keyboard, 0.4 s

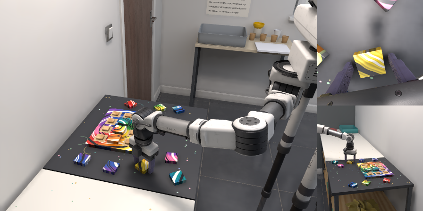R -40 733 742, 0 100 0, 74 0 -67, 70. Base. Camera 749, 1 52 85, 100 -3 0

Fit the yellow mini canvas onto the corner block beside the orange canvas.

> r1 x22
